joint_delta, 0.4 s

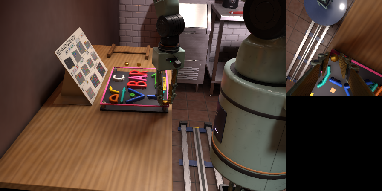R joints 50 57 145 1 -23 -163, 309 -336 69, 0 -1 -100, 93 38 0, 35. Torso joints 319. Base. Camera 330 779 694, 6 -87 -48, -100 -8 2

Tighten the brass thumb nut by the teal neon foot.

R501500500495500508478 B500500500
